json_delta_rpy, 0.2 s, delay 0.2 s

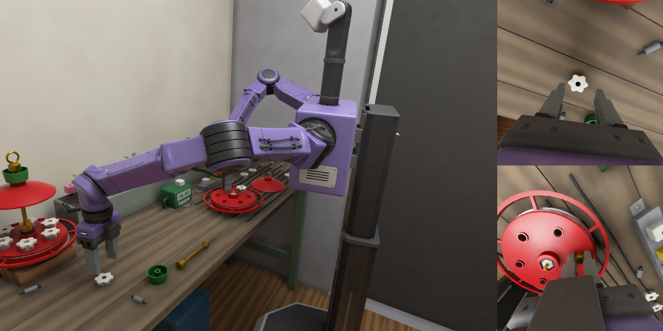R 408 -53 862, 0 0 -100, 77 -64 0, 16. L 520 520 865, 0 0 -100, 0 -100 0, 54. Base. Camera -5 1071 1381, 26 -91 -33, -95 -30 5

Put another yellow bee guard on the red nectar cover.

{"right": {"grip": 0.00}, "left": {"position": {"x": -0.6, "y": 0.6, "z": -18.3}}}
